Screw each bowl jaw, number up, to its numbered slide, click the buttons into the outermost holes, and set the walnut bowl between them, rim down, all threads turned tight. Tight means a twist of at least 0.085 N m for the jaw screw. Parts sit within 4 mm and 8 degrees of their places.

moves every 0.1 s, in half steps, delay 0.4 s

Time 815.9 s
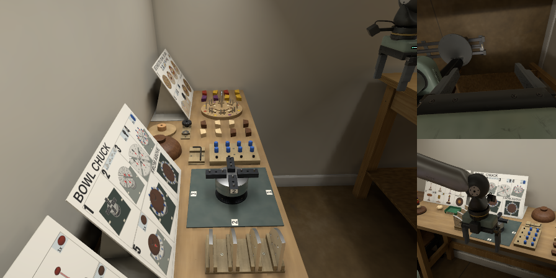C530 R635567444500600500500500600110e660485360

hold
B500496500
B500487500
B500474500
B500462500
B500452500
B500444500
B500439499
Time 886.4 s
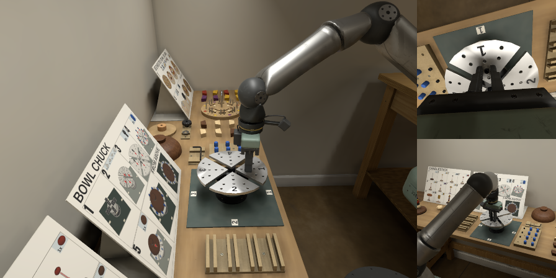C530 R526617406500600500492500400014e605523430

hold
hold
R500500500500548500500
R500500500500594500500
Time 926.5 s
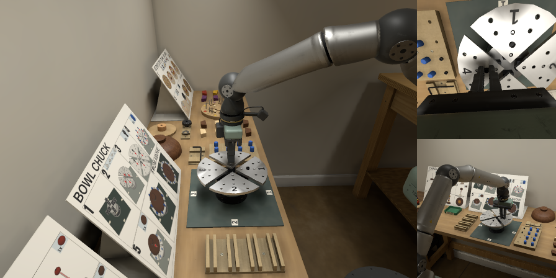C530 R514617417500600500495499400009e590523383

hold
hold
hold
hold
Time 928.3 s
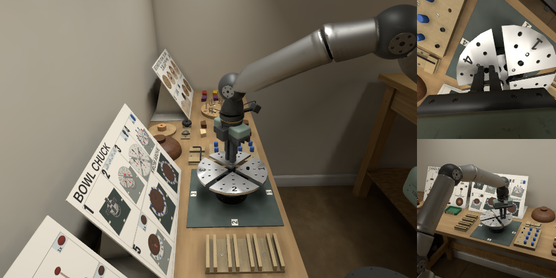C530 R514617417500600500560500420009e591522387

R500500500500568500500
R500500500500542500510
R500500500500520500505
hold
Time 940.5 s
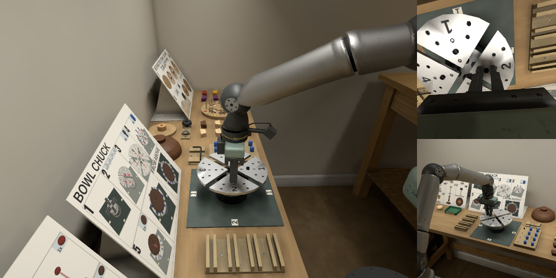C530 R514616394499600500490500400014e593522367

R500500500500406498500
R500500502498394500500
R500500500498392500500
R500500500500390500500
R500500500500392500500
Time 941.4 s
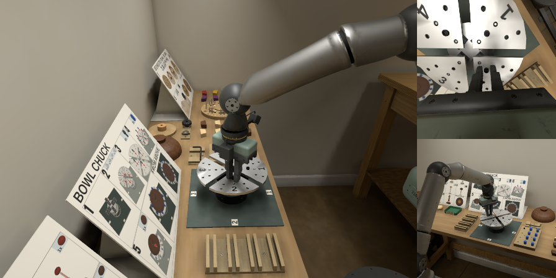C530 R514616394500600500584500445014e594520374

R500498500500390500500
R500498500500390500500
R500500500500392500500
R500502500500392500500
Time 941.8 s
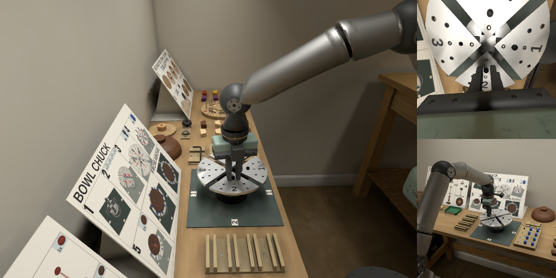C530 R514616394500600500597500525014e594518381

R500500500500392500500e502502539
R500500502500392500500
R500500502500392500500
R500500498500392500500
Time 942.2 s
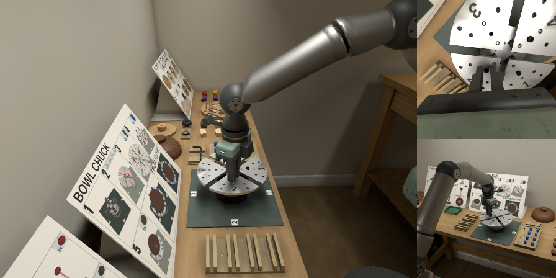C530 R514616394500600500546500589014e595517388

R500500500500392500500
R500500500500392500500
R500500500500392500500
R500500500500392500500
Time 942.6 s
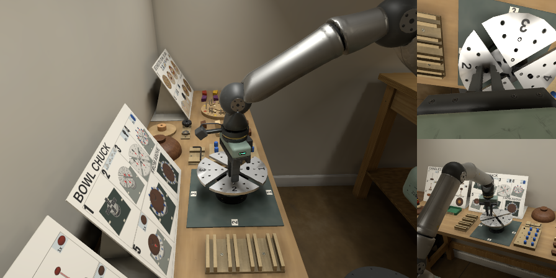C530 R514616394500600500464500593014e595518396

R500500500500392500500
R500500500500390500500
R500500500500392500500
R500500500500392500500
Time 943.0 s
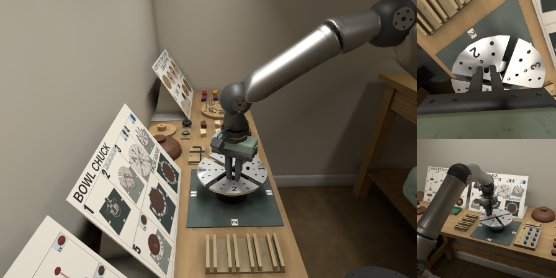C530 R514616394500600500407500536014e596519402

R500500500500392500500
R500500500500392500500
R500500500500392500500
R500500500500396500500
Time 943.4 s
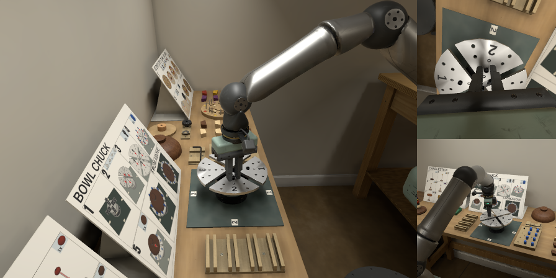C530 R514616394500600500411500455014e596521409

R500500500500418500500
R500500500500448500486
R500500498500474500500
R500500500500490500500
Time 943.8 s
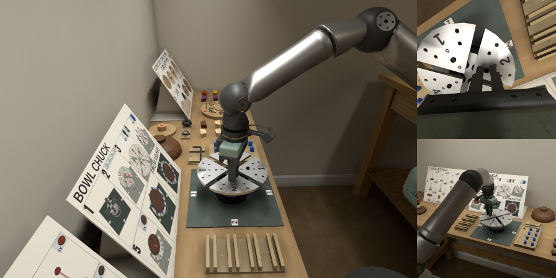C530 R514616394500600500473500404014e595524415

hold
hold
hold
hold
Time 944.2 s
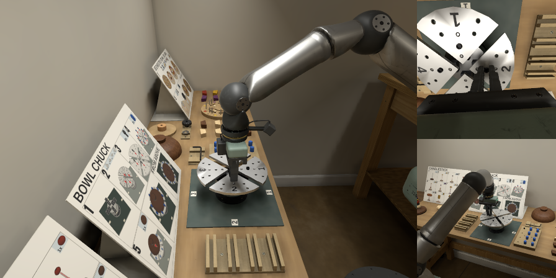C530 R514616394500600500508500400009e595526418

R500500500500546500500
R500500500500594500500
R500500500500608500500e500486478
R500500500500608500500
R500500500500608500500
R500500500500608500500
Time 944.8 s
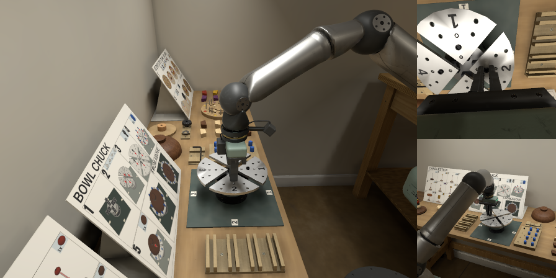C530 R514616394500600500494500400009e595526417

R500500500500608500500
R500500500500610500500
R500500500500608500500
R500500500500608500500
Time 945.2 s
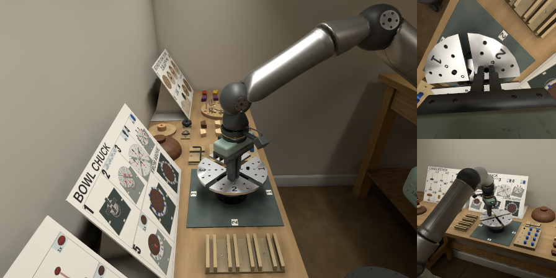C530 R514616394500600500422500437009e596522412

R500500500500608500500
R500500500500608498500
R500500500500610498500
R500500500500608500500
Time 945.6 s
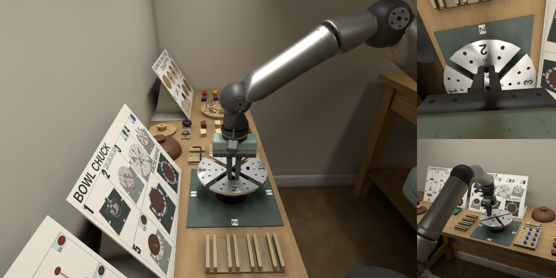C530 R514616394500600500401500516009e596520405

R500500500502608500500
R500500500500608500500
R500500500500608500500
R500502500500608500500
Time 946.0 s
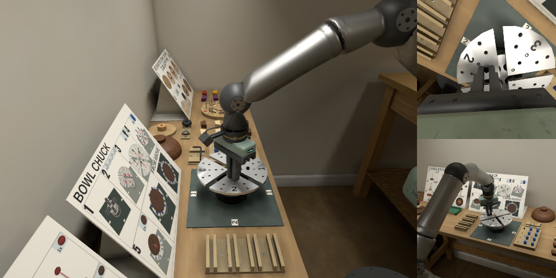C530 R514616394500600500446500584009e595518398

R500502500500608500500
R500502500500610500500
R500502500500608500500
R500502500500608500500
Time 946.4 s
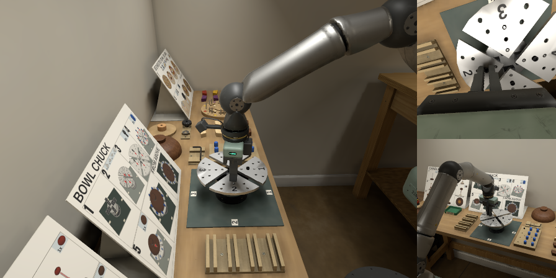C530 R514616394500600500526500596009e595517391

R500502500500608500500
R500502500500608498500e496506477
R500502500500608498500
R500502500500608500500
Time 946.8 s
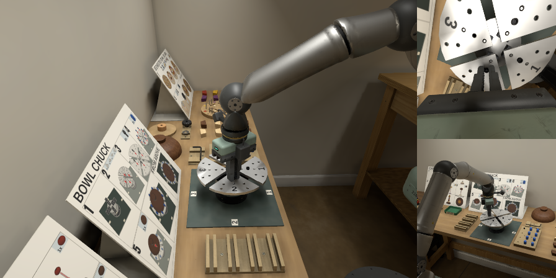C530 R514616394500600500589500545009e595518384

R500502500502608500500
R500502500502610500500
R500502500500610500500
R500502500500604500500
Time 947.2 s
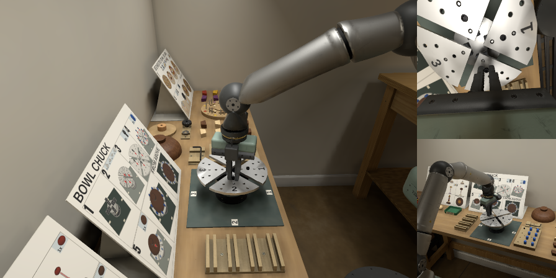C530 R514616394500600500593499464009e594519378

R500502500500580500500
R500502500500552500510
R500502500502526500505
R500500500502510500500
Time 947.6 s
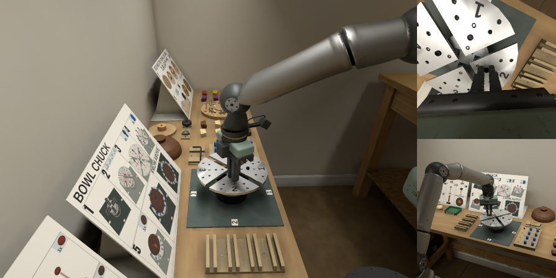C530 R514616394500600500535500406009e593521371

R500498500500502500500
hold
hold
hold
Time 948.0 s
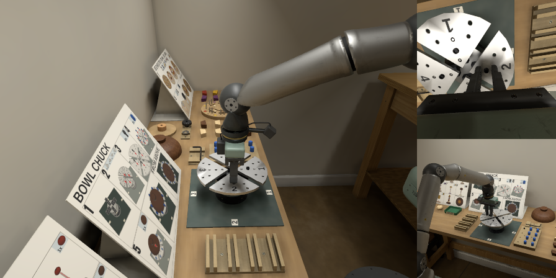C530 R514617394500600500492500400016e593522367

hold
R500500500500454500500
R500500500500406500500
R500500502500392500500
R500500500500392500500
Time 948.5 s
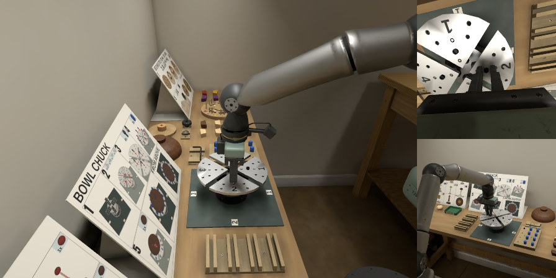C530 R514616394500600500491500400014e593522367

R500500500500392500500
R500500500500392500500
R500500500500392500500
R500500500500392500500
